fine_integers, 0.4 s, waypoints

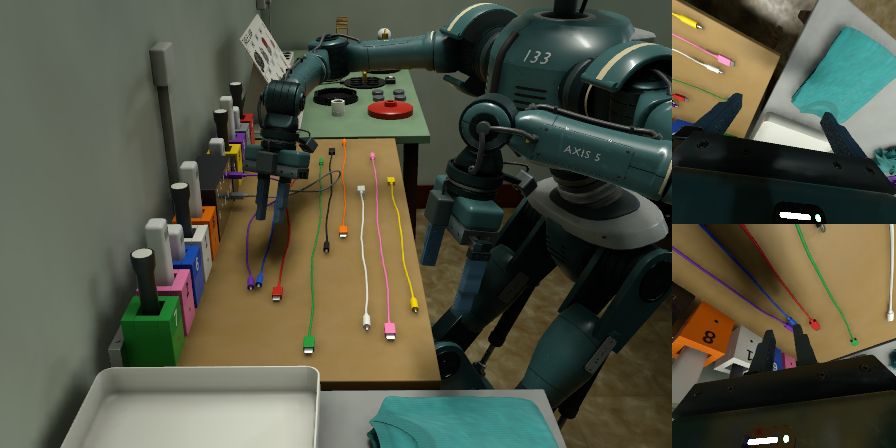R 537 -110 102, 25 24 -94, -69 73 0, 26. L 428 328 180, 21 -3 -98, 14 99 0, 110. Base. Camera 835 1015 638, -32 -84 -43, -93 36 -2
53740,-10960,10199,-10392,26075,1809,2576,42777,32821,17955,2123,29214,-213,11000,0,0,0

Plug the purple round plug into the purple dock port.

58029,-6970,7908,-16284,23218,2771,2576,42787,32817,17986,2125,29213,-222,11000,-1,-13,-3
